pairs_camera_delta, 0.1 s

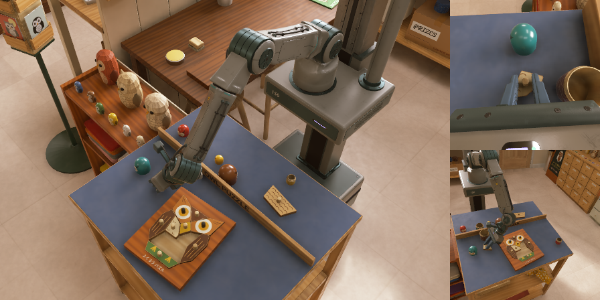R -207 89 1360, -46 18 87, 67 -58 47, 22. Camera 1144, 1 -63 -78

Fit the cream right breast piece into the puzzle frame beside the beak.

position x=+0 y=+0 z=+0 grip=-22
